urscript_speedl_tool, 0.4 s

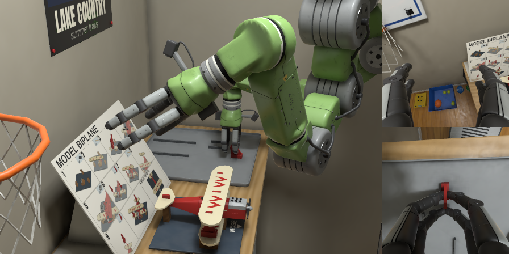R 124 680 1484, 0 100 0, -23 0 -97, 0, tips 19 -7 146, 18 8 146, -18 4 145, -18 -5 145. L -93 305 762, -80 58 13, 32 24 92, 126, tips 18 74 147, 18 -74 147, -18 -74 147, -18 74 147. Base. Camera 715, -1 37 93, 100 2 0

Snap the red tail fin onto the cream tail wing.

speedl(in_tool([-0.008, 0.023, -0.108, 0.04, -0.25, -0.01]), a=5) # right
rq_move(255) # right
set_thumb([0.000, 0.000, 0.000]) # right
set_index([0.000, 0.000, 0.000]) # right
set_middle([0.000, 0.000, 0.000]) # right
set_ring([0.000, 0.000, 0.000]) # right
speedl(in_tool([0.000, 0.000, 0.000, 0.00, 0.00, 0.00]), a=5) # left
rq_move(0) # left
set_thumb([0.000, 0.000, 0.000]) # left
set_index([0.000, 0.000, 0.000]) # left
set_middle([0.000, 0.000, 0.000]) # left
set_ring([0.000, 0.000, 0.000]) # left
set_base([0.000, 0.000, 0.000])
